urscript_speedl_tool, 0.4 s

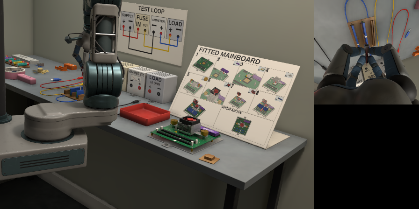R -255 335 1562, -8 95 29, 11 -29 95, 16, tips 0 -19 157, 20 0 157, 0 16 157, -15 0 157. Base. Camera 469, 3 29 96, 100 -9 0

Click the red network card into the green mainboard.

speedl(in_tool([-0.223, -0.117, -0.071, -0.67, 0.02, 0.64]), a=5)
rq_move(252)
set_thumb([0.000, 0.000, 0.000])
set_index([0.000, 0.000, 0.000])
set_middle([0.000, 0.000, 0.000])
set_ring([0.000, 0.000, 0.000])
set_base([0.000, 0.000, -0.002])
